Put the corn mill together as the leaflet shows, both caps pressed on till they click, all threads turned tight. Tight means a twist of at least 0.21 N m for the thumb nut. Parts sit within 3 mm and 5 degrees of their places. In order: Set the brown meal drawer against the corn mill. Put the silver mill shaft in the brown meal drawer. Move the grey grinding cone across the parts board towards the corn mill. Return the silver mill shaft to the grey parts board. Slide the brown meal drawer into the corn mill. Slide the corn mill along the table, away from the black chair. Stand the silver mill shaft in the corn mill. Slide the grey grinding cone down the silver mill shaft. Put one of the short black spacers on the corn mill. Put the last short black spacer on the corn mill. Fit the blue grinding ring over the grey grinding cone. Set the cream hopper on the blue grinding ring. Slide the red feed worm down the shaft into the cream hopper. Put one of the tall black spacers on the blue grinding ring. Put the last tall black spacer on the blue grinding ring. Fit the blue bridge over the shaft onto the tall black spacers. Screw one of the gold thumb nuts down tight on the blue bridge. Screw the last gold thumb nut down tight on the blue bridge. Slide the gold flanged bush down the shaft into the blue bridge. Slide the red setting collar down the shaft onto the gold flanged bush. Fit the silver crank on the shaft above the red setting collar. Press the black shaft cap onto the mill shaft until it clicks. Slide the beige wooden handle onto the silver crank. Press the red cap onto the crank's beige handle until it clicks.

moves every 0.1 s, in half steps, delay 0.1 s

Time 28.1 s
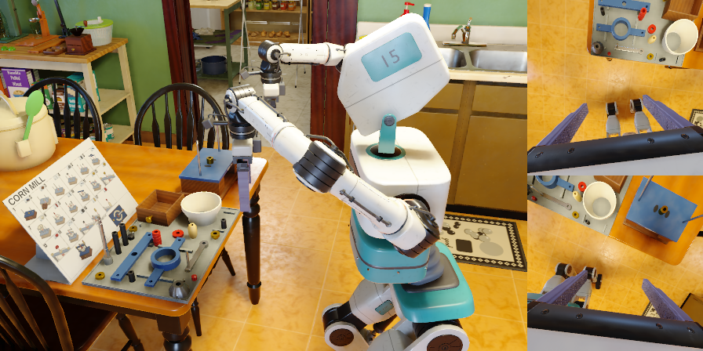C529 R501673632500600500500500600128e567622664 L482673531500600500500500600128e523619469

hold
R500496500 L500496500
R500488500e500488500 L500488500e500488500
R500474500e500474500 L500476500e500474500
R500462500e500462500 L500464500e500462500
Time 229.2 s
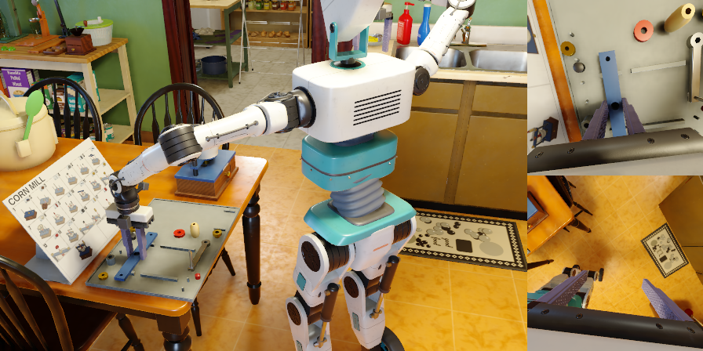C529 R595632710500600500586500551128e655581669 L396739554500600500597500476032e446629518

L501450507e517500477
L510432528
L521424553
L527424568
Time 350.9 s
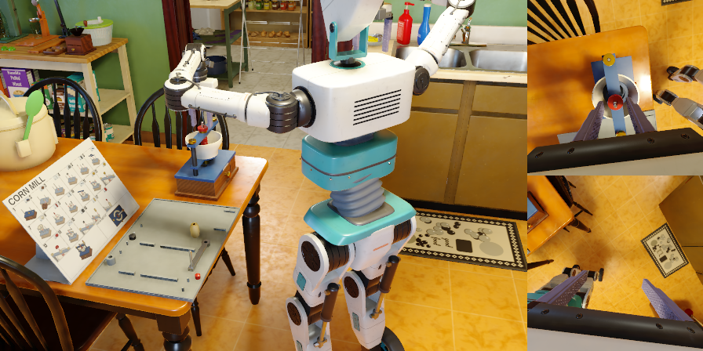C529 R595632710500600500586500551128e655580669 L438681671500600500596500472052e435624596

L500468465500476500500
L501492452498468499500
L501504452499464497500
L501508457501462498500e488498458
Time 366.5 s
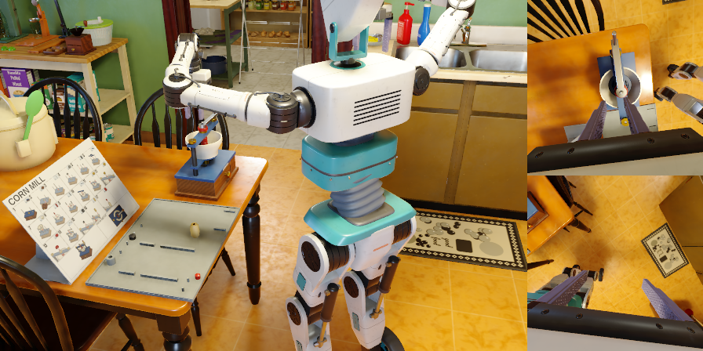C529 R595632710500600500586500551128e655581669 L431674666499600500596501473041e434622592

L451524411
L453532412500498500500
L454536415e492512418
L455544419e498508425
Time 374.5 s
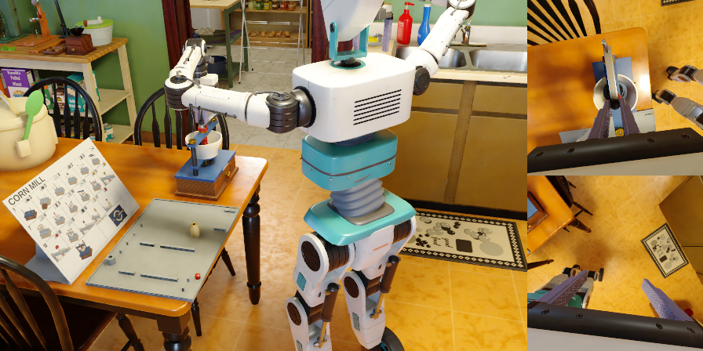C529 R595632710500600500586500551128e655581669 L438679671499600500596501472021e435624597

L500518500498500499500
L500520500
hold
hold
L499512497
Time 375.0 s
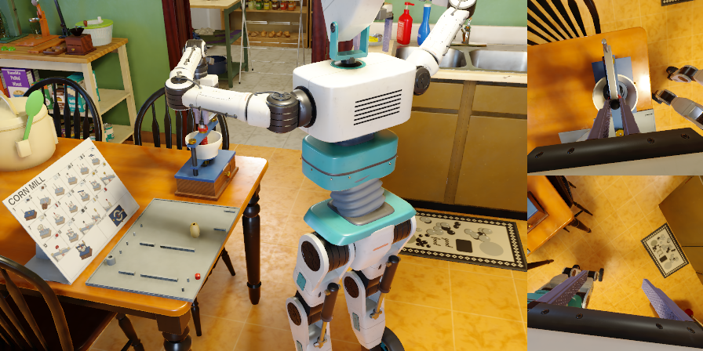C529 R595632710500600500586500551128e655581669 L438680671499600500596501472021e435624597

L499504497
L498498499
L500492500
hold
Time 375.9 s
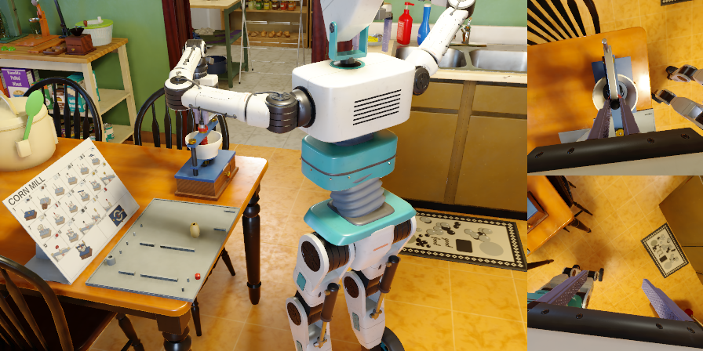C529 R595632711500600500586500551128e655581669 L438680671500600500596500472021e435624597

L500500500500500500515
hold
L501500498
hold
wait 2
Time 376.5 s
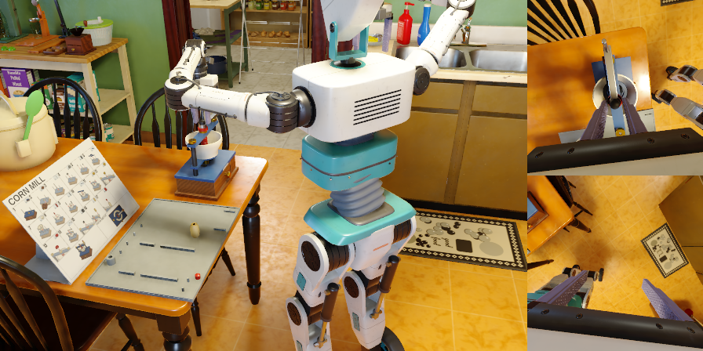C529 R595632710500600500586500551128e655581669 L438680671500600500596500472036e435624597

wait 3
L499478497
L499456487500500500510
L502462451
L505486413e473494421
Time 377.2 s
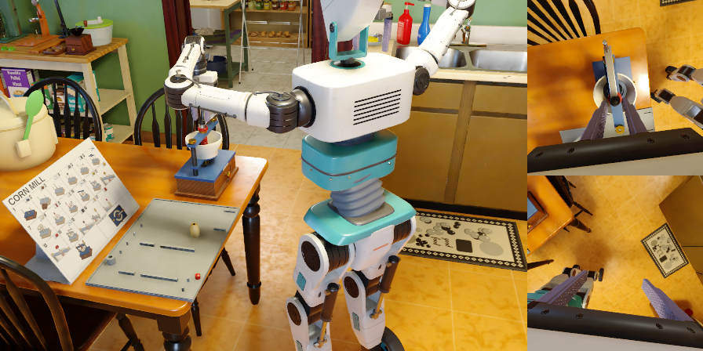C529 R595632710500600500586500551128e655581669 L438675670500600500596500472036e435623596

L504510395
L503524392498498499500
L503534392
L505538393
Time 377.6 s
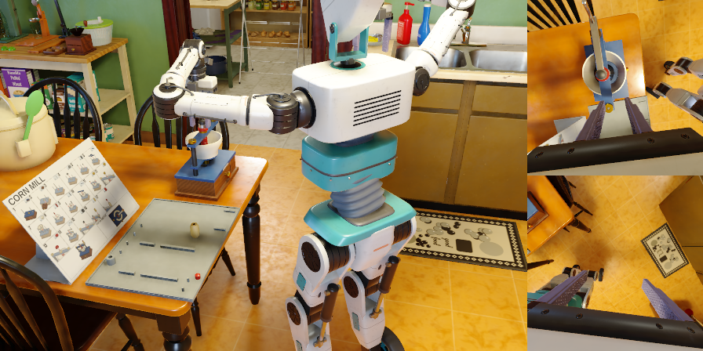C529 R595632710500600500586500551128e655581669 L439676649499600501596501473046e430624576

L504546395499498497500
L505552399
L505558404
L504562406
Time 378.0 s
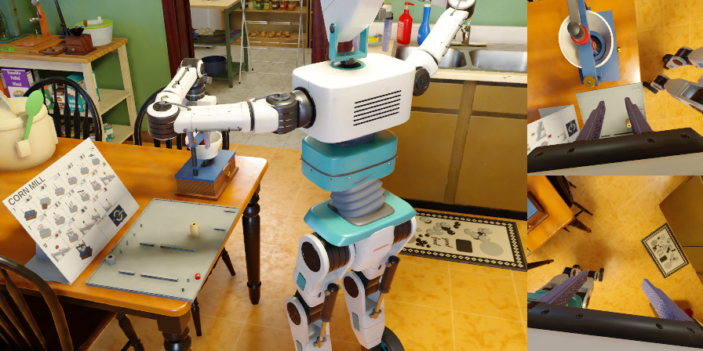C529 R595632710500600500586500551128e655581669 L440685627500600501597501474046e430628553

L504562406498498499500
L504562406
L503562408
L503562408
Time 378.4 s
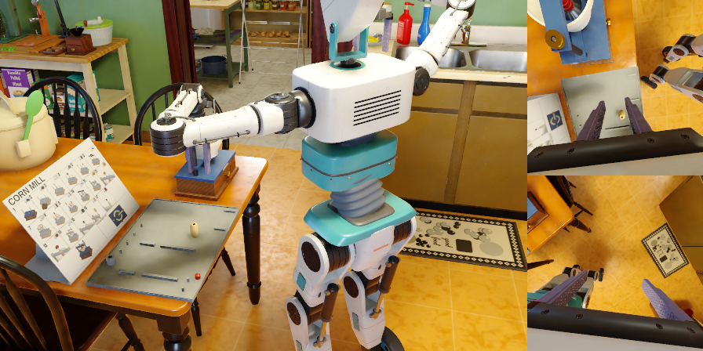C529 R595632710500600500586500551128e655581669 L441699606500600500597500475046e437630531

L505560408500498500500
L504560410e559486425
L503558412e559490439
L503554418
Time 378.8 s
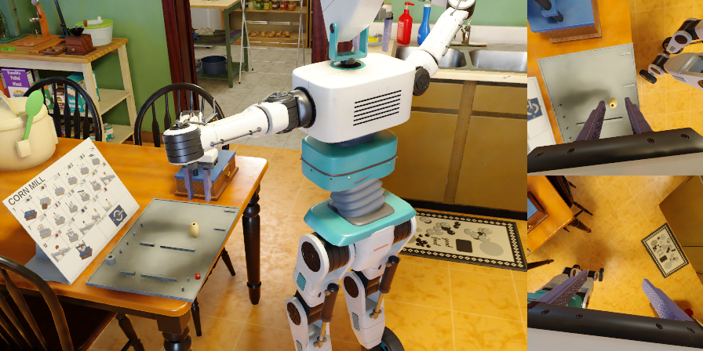C529 R595632710500600500586500551128e655581669 L442712586500600500597500475046e450627514

L503544434498498499500
L501528457
L499514478
hold
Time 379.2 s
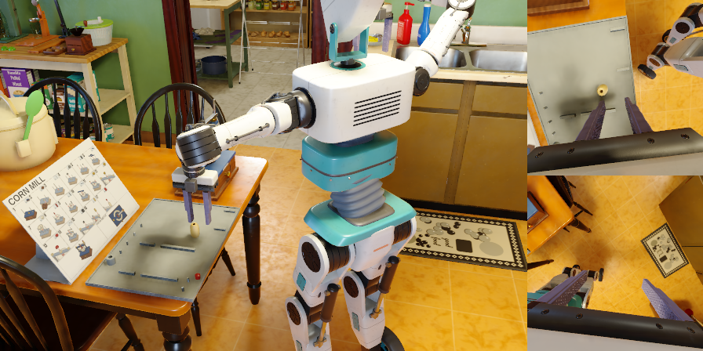C529 R595632710500600500586500551128e655581669 L443722572500600500597500476046e459623506

hold
L500500500
B502500500
B510500500
B523500500
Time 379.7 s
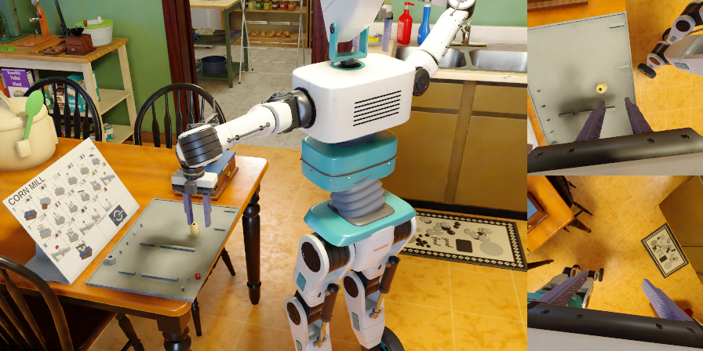C529 R595632710500600500586500551128e655581669 L443722571500600500597500476046e459623506

B531500500
B528500500
B515500500
hold
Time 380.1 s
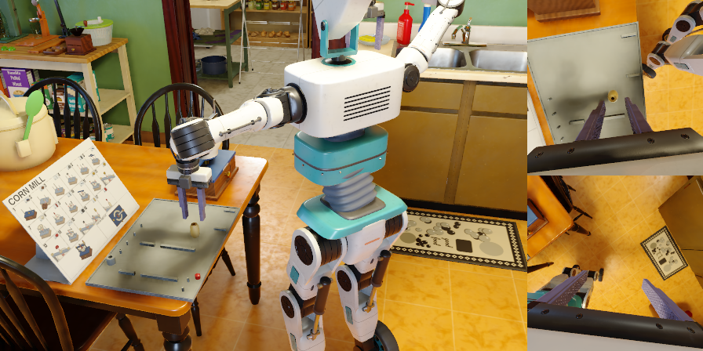C529 R589633721500600500586500551128e650582679 L437722581500600499597500476046e454623515

hold
hold
hold
hold
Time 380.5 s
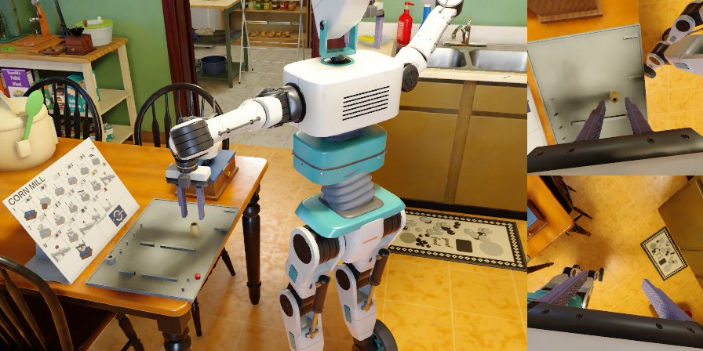C529 R589632720500600500586500551128e649581679 L437722581500600500597500476046e453623516

hold
L500524500
L502548501
L502558501
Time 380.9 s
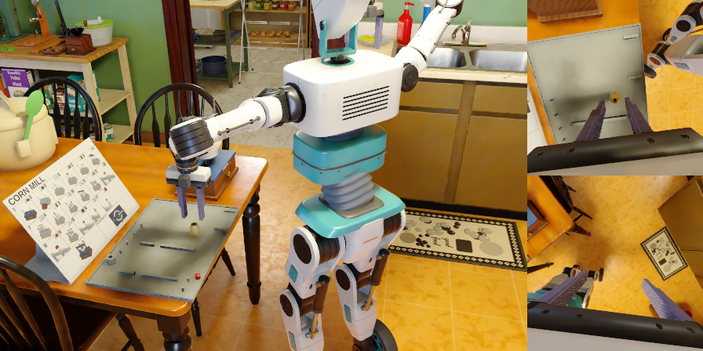C529 R589632721500600500586500551128e649581679 L437724581500600500597500476046e453623516

L500554500
L500544500
L500530500
L500516500
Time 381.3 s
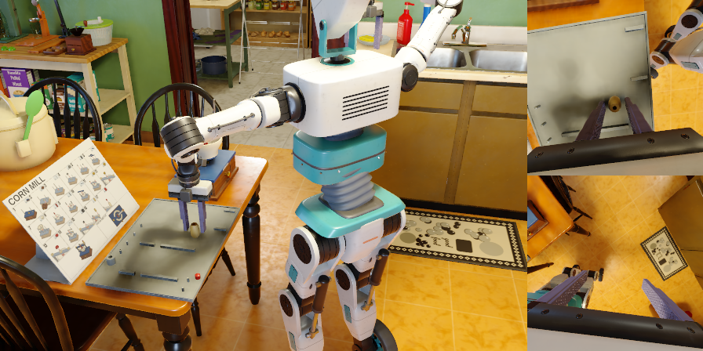C529 R589632721500600500586500551128e649581679 L437736582500600500597500476046e447625521

hold
hold
L500500500500500500460
L500500500500500500460
L500500500500500500460
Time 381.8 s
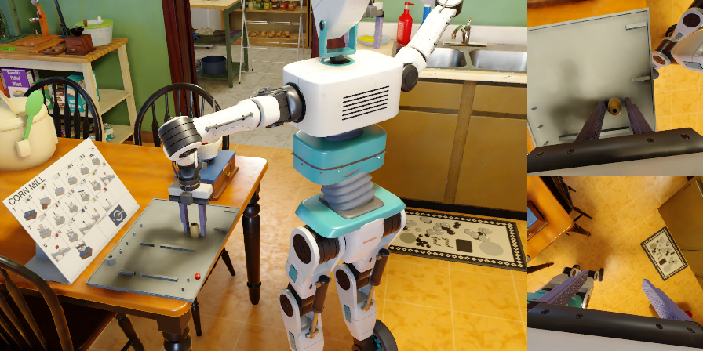C529 R589632721500600500586500551128e649581679 L437738582500600500597500476046e445625522

hold
L500500500500500500473
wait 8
L501500498
hold
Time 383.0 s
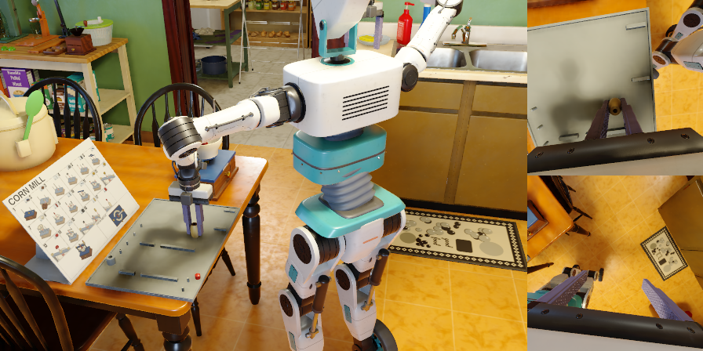C529 R589632721500600500586500551128e649581679 L437738582500600500597500476026e445625523

hold
hold
L501474503e516502483
L501448507e526498474
L503432528
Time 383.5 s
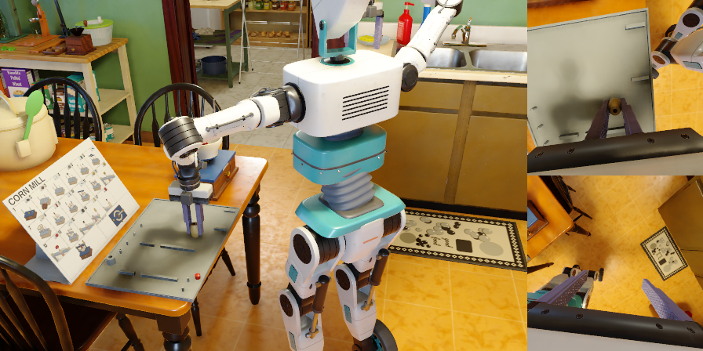C529 R588632721500600500586500551128e649581679 L437736582500600500597500476026e447625521

L506428551
L506426572
L507426579498502499500
L508426582
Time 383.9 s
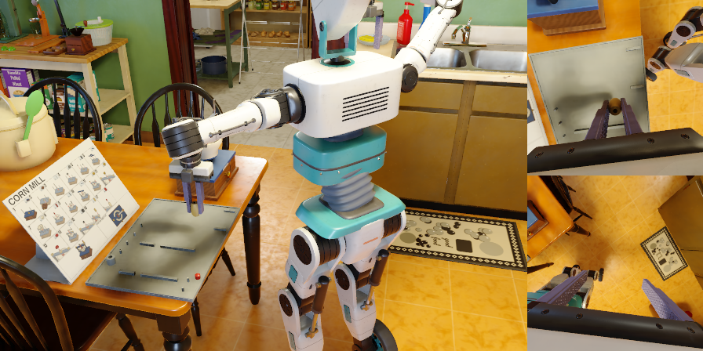C529 R589632721500600500586500551128e649582679 L438720592500600500597500476026e446626522

L510428583
L509428585497500501500
L507428584
L507428584e455500589
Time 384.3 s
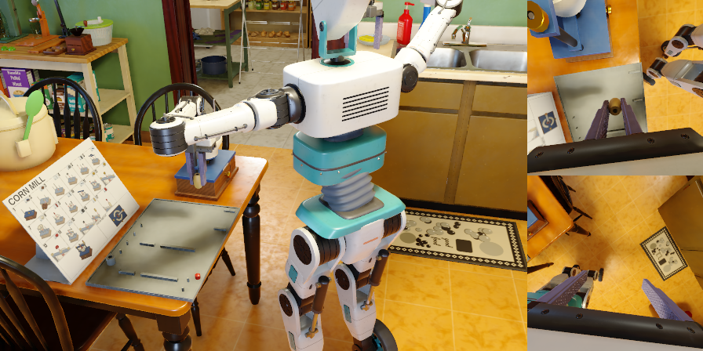C529 R589632721500600500586500551128e649582679 L440704609500600498597500475026e435630536

L508428582e460492592
Re500496500 L510428583500502500500e467486597
L509430585e475484598
L507436588
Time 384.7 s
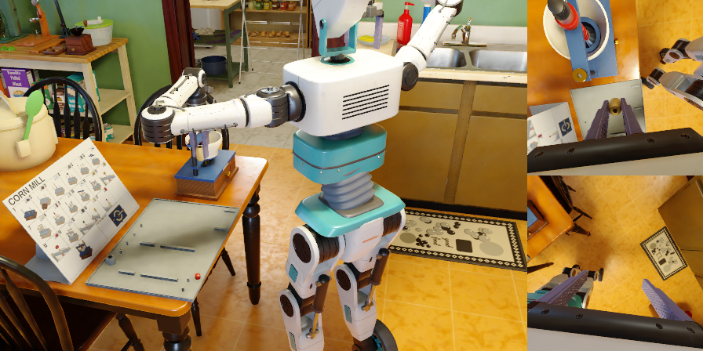C529 R589632721500600500586500551128e649581679 L441688627499600498597500475026e426629556

L508442591498500499500
L509448595
L509454600499502502500
L511456601e515470605
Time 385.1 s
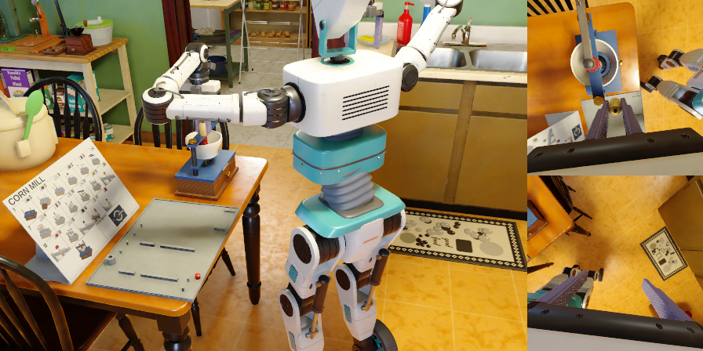C529 R589632721500600500586500551128e649581679 L443675647500600496597499475026e423625579

L511456601e525452594
L509456600501500503500e533450591
L509456600499502502500e542448588
L509458600e551452588
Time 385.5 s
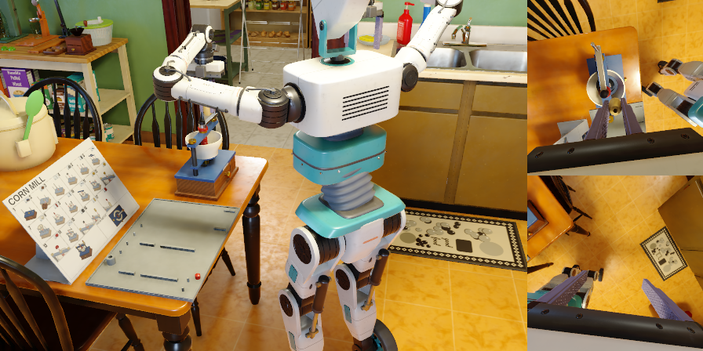C529 R589632721500600500586500551128e649581679 L445666669499600495597499474026e428616602

L507456599
L506458596
L507462590
L505470570501502503500
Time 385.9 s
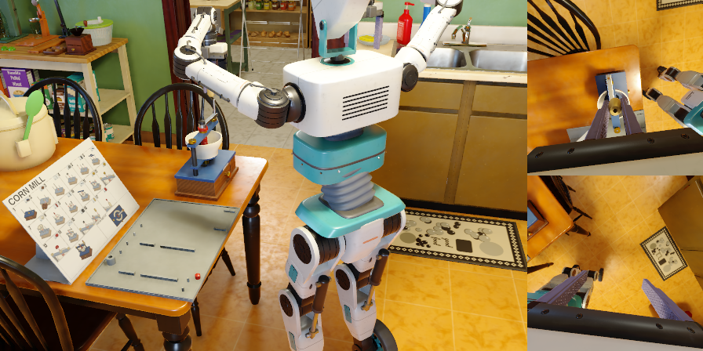C529 R589632721500600500586500551128e649581679 L447656690500600494596499473026e441608622

L501480548
L498490525
hold
hold
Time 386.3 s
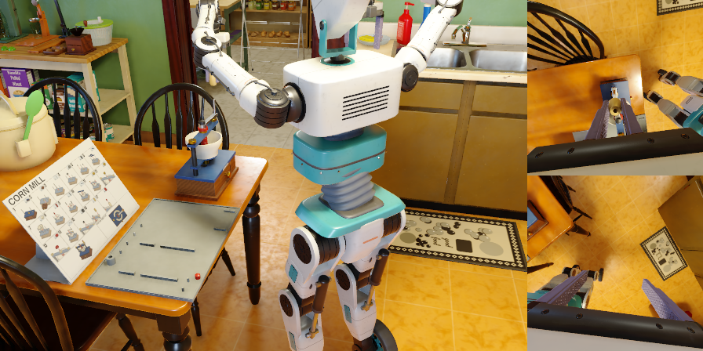C529 R589632721500600500586500551128e649581679 L448651701499600494596499472026e453605634

hold
L499522497502500501500
L498544495
L496556494503500499500
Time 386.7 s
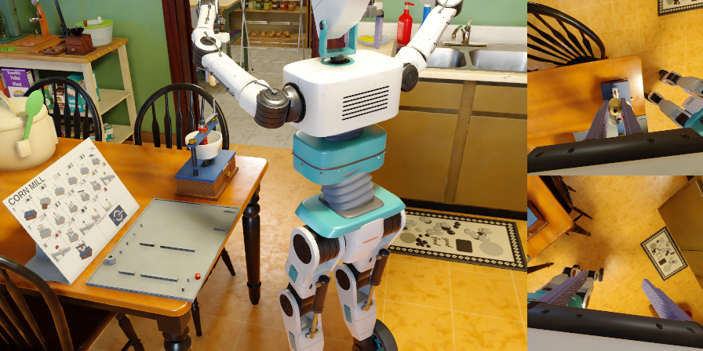C529 R589632721500600500586500551128e649581679 L448653701498600495596501472026e452606633

L499556497e475524487
L501544498e485514494
L500530500
L500528500
